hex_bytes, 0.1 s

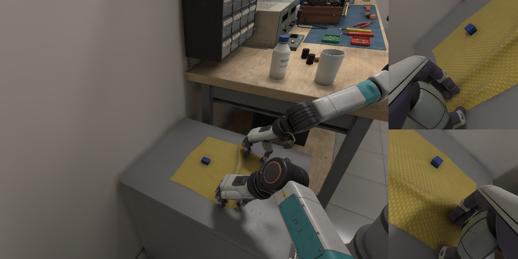R 185 561 561, -4 100 -1, -85 -3 52, 41, tips 15 19 122, 21 75 123, 4 75 123, -12 76 119, -28 77 107. L 88 562 386, -2 100 5, 85 4 -52, 23, tips 15 -31 120, 21 -69 122, 4 -69 122, -13 -68 120, -28 -70 107. Camera 577, -3 61 79, 100 5 0

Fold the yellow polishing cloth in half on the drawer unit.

7FF7FD800800800801932800800800800800800800800800800800800800800800801802800800800801A8980281180D800800800800800800800800800800800800
